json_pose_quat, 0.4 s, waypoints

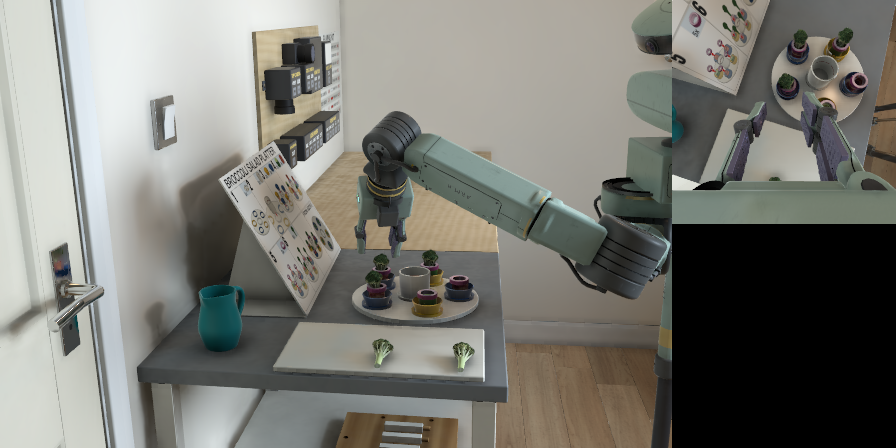R 689 84 159, 11 -57 -82, -98 -20 0, 45. Base. Camera 647 1368 545, 9 -96 -26, -100 -8 -3
{"arm": {"position": [0.689, 0.084, 0.159], "rotation": [0.192, 0.737, -0.604, 0.235], "gripper": 0.045}, "base": [0.000, 0.000, 0.000]}

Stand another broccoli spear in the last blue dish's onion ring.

{"arm": {"position": [0.682, 0.176, 0.143], "rotation": [0.059, 0.715, -0.694, 0.064]}}
